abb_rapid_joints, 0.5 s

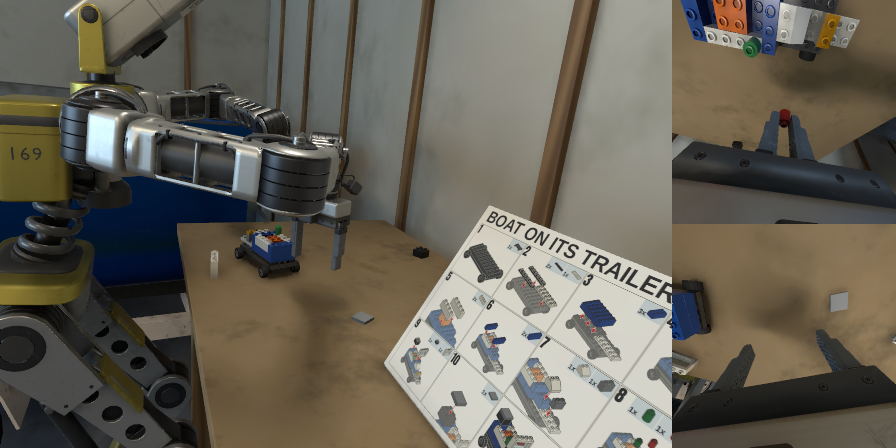R joints 84 42 -87 109 86 -91 33, 414 -148 102, -1 0 -100, 56 -83 0, 86. L joints 96 40 -98 116 73 -84 -90, 447 137 132, 33 7 -94, -20 98 0, 14. Torso joints 336. Base. Camera 118 -970 419, 36 89 -27, 93 -35 9
T_ROB_R: MoveAbsJ [84.3,41.9,-86.6,109.0,86.1,-91.0,32.9], vmax, fine, tool0;
T_ROB_R: g_MoveTo 86.4;
T_ROB_L: MoveAbsJ [96.4,39.6,-97.5,116.3,73.3,-84.4,-90.2], vmax, fine, tool0;
T_ROB_L: g_MoveTo 14.4;
Set_torso [335.6];
Set_base [0.0,0.0,0.0];

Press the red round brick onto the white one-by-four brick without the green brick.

T_ROB_R: MoveAbsJ [84.4,41.8,-86.6,109.0,86.2,-91.1,32.9], vmax, fine, tool0;
T_ROB_L: MoveAbsJ [96.6,25.9,-96.5,127.5,75.4,-91.9,-63.8], vmax, fine, tool0;
T_ROB_L: g_MoveTo 0.1;
Set_base [-0.1,0.0,0.0];
